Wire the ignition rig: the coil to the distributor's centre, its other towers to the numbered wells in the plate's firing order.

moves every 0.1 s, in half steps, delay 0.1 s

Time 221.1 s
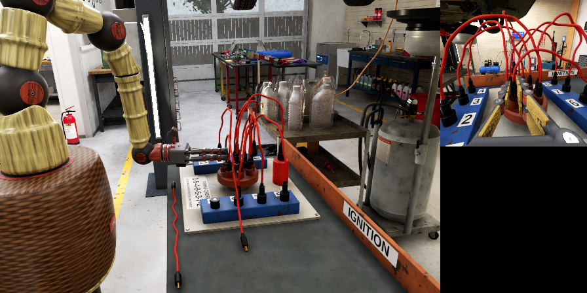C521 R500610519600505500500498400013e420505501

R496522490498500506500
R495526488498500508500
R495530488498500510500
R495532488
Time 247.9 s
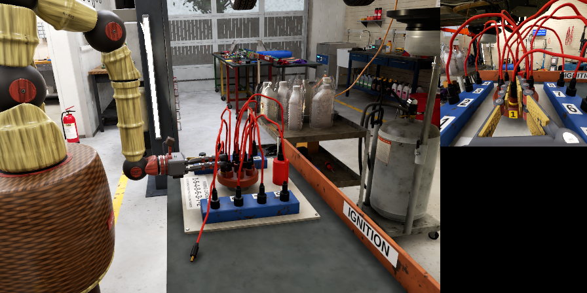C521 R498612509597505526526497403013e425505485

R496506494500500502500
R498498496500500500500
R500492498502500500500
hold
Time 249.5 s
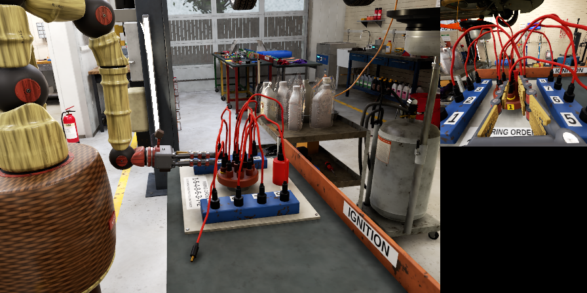C521 R488607503598516514513503401023e414491487

R489498441533554514500
R489496433536558508500
R489496431536558504500
R489496433538560502500
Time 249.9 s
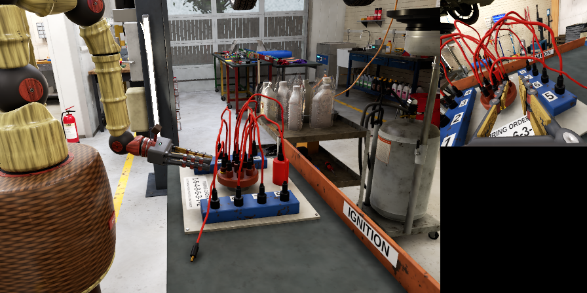C521 R486607493596524487481522404026e410487488

R491498435540560500500
R491496439540560498500
R491498439538560498500
R493498442540560496500
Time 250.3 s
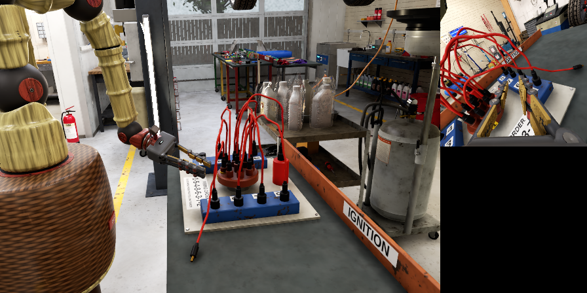C521 R484606479582533454443547432026e411482486

R493498442540560494500
R493498444538560492500
R491498445538562492500
R491498447539562490500
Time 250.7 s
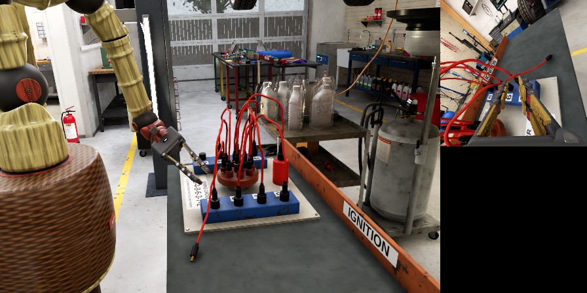C521 R483606470564544437427561469026e414479483

R492496450539562488500
R493498448537564488500
R492498450537564488500
R492498452535564486500
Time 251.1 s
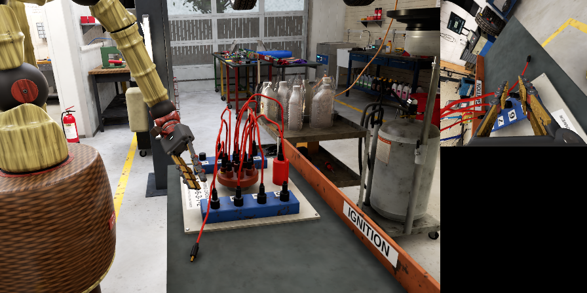C521 R482607460538558428430569518026e418474476

R492498454533564484500
R492498454533566484500
R492498454533568482500
R492500454531568481500
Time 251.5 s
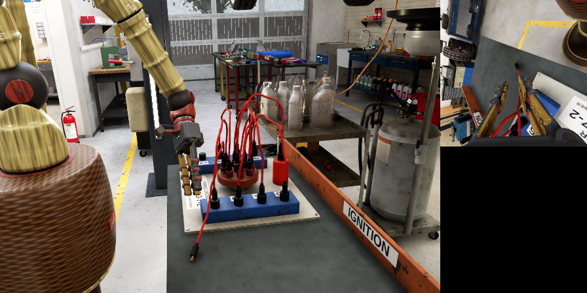C521 R481607449510574434460564566026e421469464

R492500456531570481500
R494500456529570481500
R496500456529572479500
R494502456527572479500
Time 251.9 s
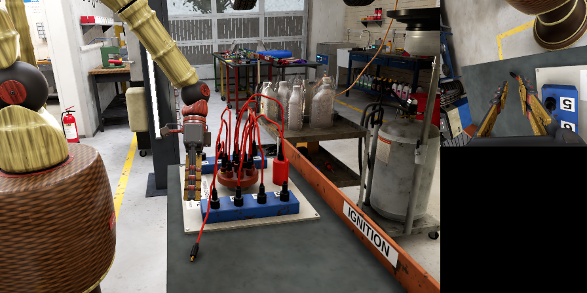C521 R480608442494586449500552586026e422467457

R496500458525574479500
R494502458525574481500
R498502460525576479500
R500506462523576479500
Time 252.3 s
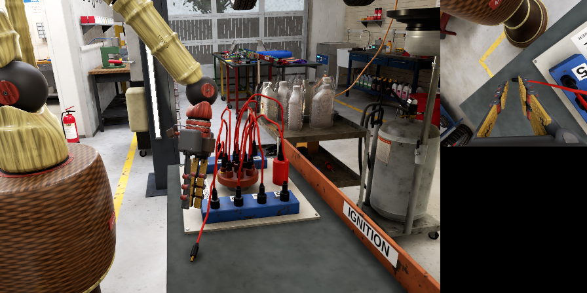C521 R480609433485595471550532580026e421464447

R500508464523578481500
R502510468523578483500
R503510474523580483500
R503512480521582485500
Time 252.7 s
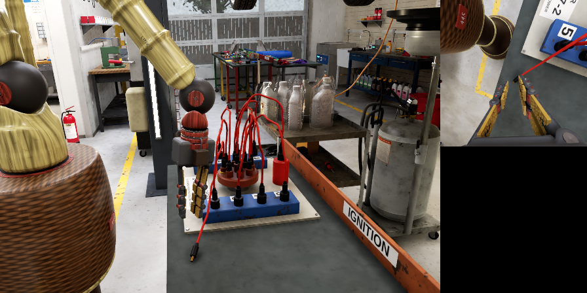C521 R480610426489599495588512545026e419463438

R503514482521582487500
R503520482518574491500
R503528484516562493500
R502534490510538496500
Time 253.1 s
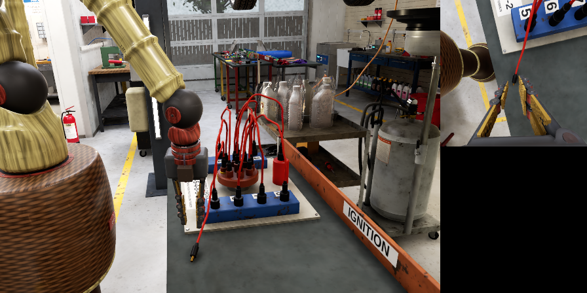C521 R481614422500599513600501492026e417464432

R502534496504518498500
R500522502
R496508502
R498496500500500498500
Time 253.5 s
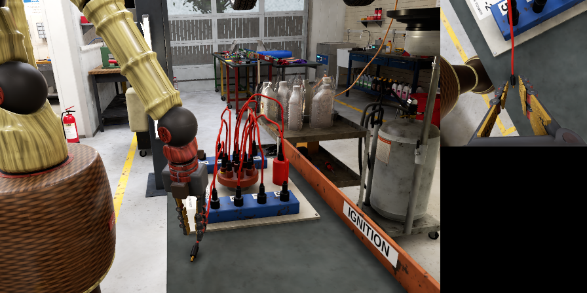C521 R482621421504598517597501474026e420468429

R496496500
hold
hold
hold
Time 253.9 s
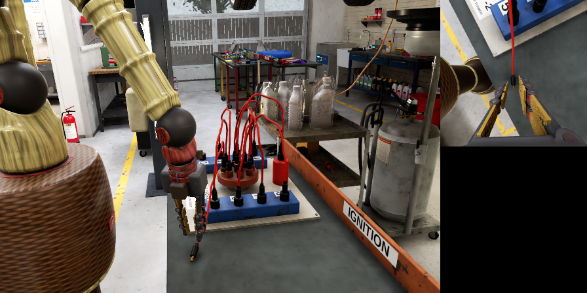C521 R482621421505598517597500474026e420468429

hold
R498496502
hold
hold
hold
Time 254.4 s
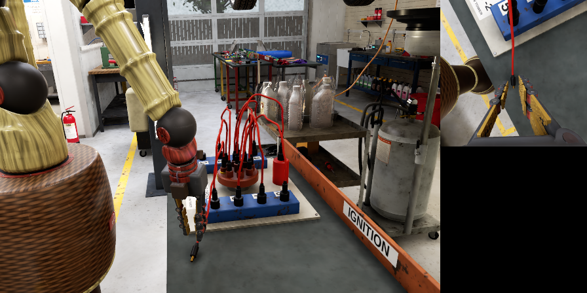C521 R482621421505598517597500474026e420468430

R496522506502498500500e508520498
R495544512504498498500
R493554514
R502540508502498498500
R498536506
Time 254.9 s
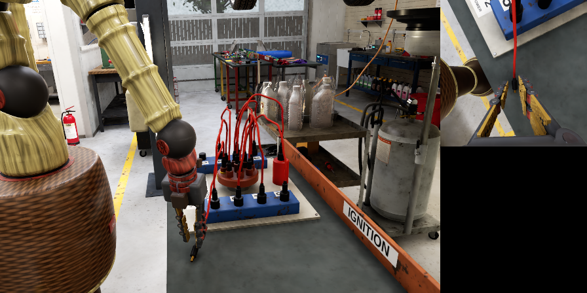C521 R481628423505598519597500475026e423473429

R498528506
R498514504
hold
hold
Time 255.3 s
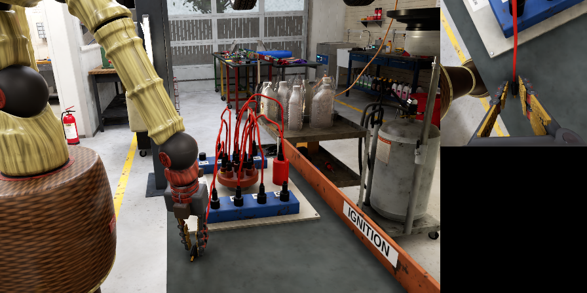C521 R481634424505598520597500476026e426477428

R498496500500500500474
hold
hold
hold
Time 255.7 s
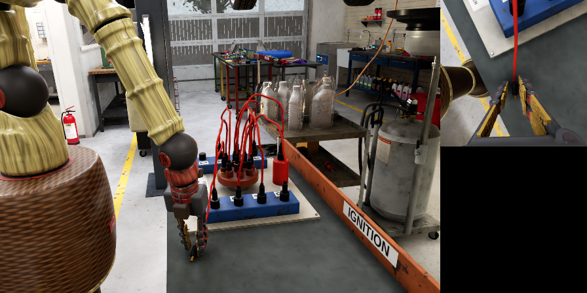C521 R481634424504598520597500476025e426477428

hold
hold
hold
hold
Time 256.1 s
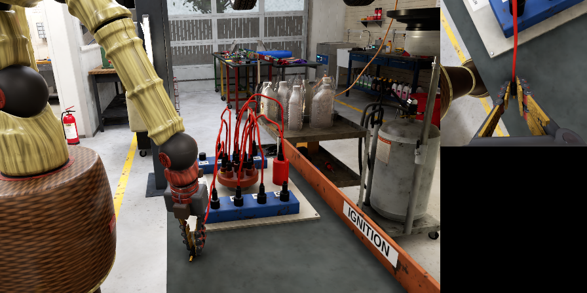C521 R481634424504598520597500476015e426477428

hold
hold
hold
hold
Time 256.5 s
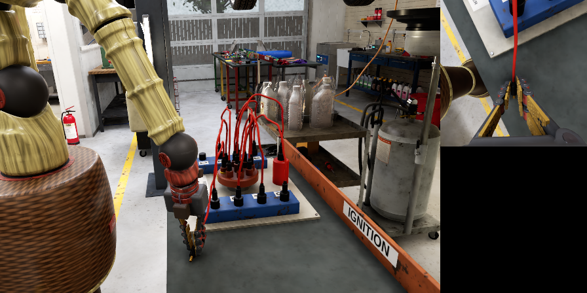C521 R481634424504598520597500476014e426477428

R498482500500496500500
R498462498500488500500
R500434500500474498500
R500414508500458500500e469462517
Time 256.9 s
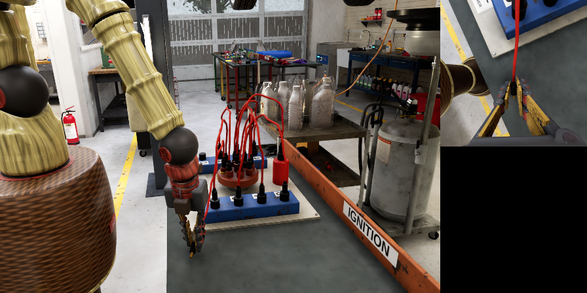C521 R481630424504598520598500481014e425475428

R507400522500434500500
R512400541500416502500
R520400551500406502500
R521402555500404502500
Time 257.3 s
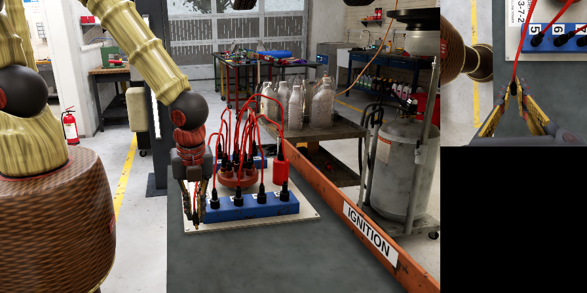C521 R483611429495598519596500527014e418467433

R519402555502404500500
R519402555502404500500
R519398555502404500500
R521396557500404502500e499478530
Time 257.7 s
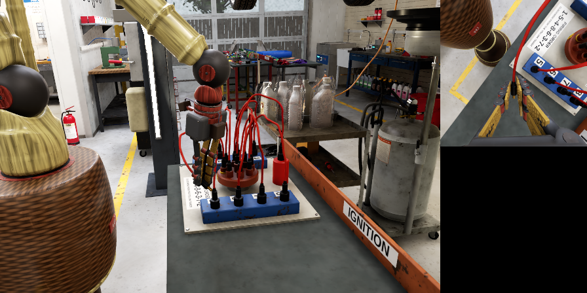C521 R488592440485598511559500581014e416460439

R521398561500404502500e499482530
R523400565502404502500e499484530
R523404571502404504500
R522408575500406506500
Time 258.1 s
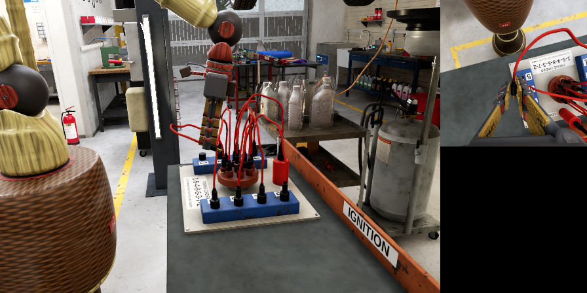C521 R493572453480598499497500600014e414455445

R520416579498408510500
R520422583495410514500
R520430589491412516500
R519436593489416515500
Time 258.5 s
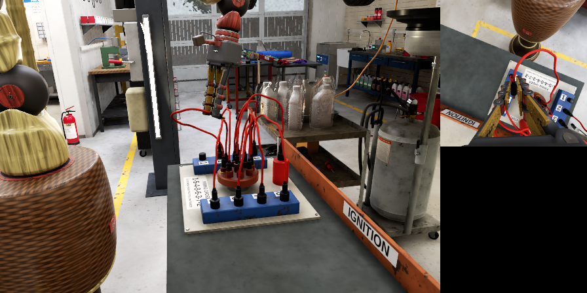C521 R497556469479596483438500579014e416452453

R517444597485420513500
R515450601481422511500
R515458605480426509500
R517466611478428507500
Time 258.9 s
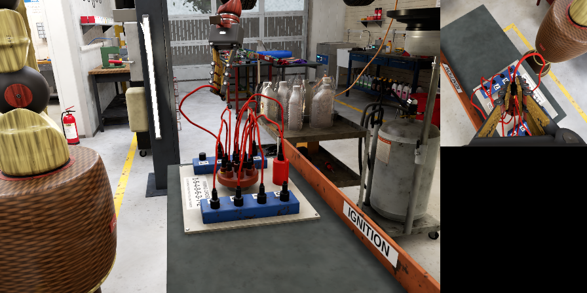C521 R501545489486591461406500534014e422453465

R516474615476432505500e522534589
R514482617472434501500e516538591
R510490617472438497500e507542592
R508496617472440493500e499540592
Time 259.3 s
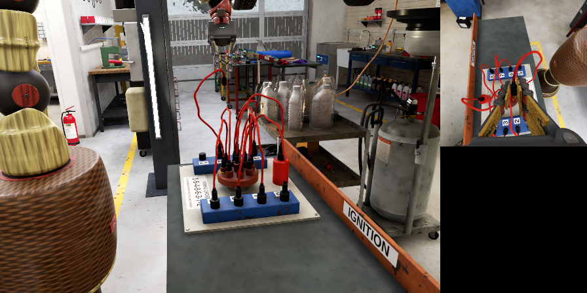C521 R505541513506582443401499488014e425458481

R501508612470444491500e492544588
R495520608471446487500e486546585
R485538603471450485500e478552583
R475556595471454481500e472558579
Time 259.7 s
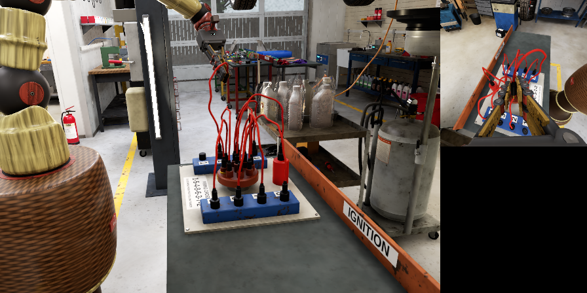C521 R505543536534567435412498452014e422465497

R464580582473458479500e468566573
R451598566475464479500
R442612545479472481500
R437616527485478483500
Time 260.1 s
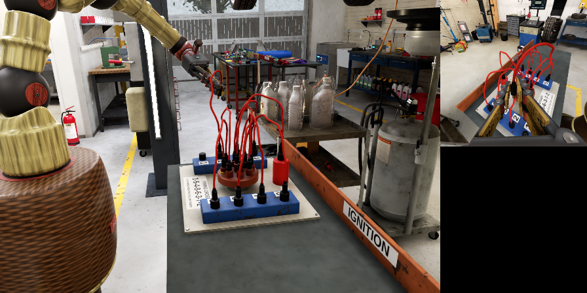C521 R497560553560548436428498431014e415475510

R433620515487482485500
R433620511487486485500
R433618511487488485500
R437618511489490485500
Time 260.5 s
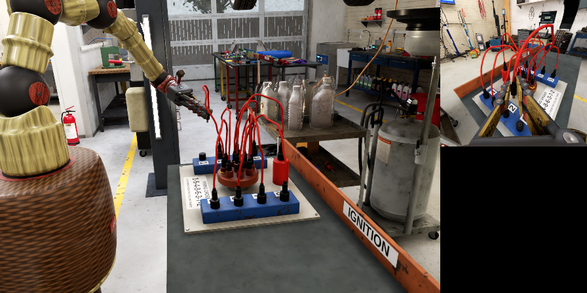C521 R483587557573533440437498422014e407494523

R456608504489492485500
R478594495491492486500
R496570490493496488500
R502544490494498492500
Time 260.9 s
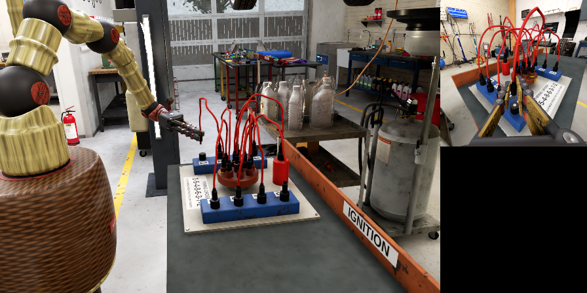C521 R477605558578522442441498420014e405508530

R504518494
hold
R498496498
hold
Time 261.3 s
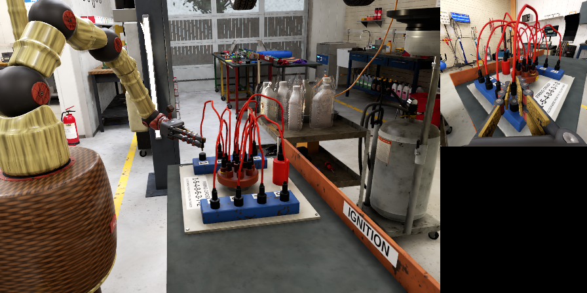C521 R478610557579519441441498420014e405515532

hold
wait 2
R498496496
hold
hold
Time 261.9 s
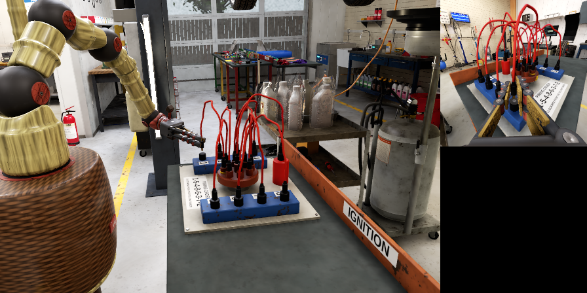C521 R478610557579519441441497420014e405515532

hold
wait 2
Re498516494
hold
R498494496
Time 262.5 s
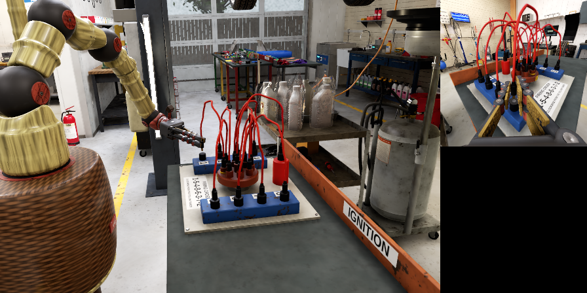C521 R478610557579519441441497419014e405515532

hold
hold
R496502498498498500500
R496508498496498500500
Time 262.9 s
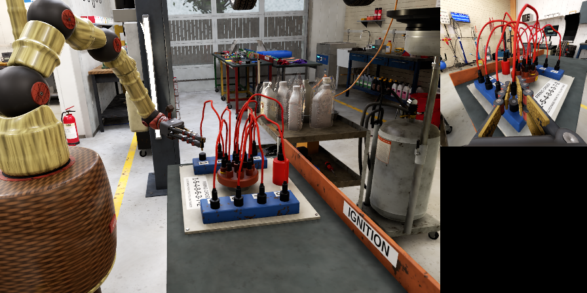C521 R478609557579519441441497419014e405515531

R496512498
R498510498
R498508498
R498508498
